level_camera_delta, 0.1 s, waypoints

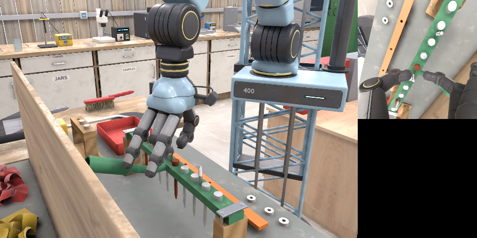R -11 330 660, 0 100 -1, -56 -1 -83, 25, tips 0 -25 158, 30 125 157, 0 23 160, -30 125 157. Camera 495, 0 36 93, 100 1 0

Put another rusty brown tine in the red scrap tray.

R500523500500500500501t500500500i500500500m500500500r500500500
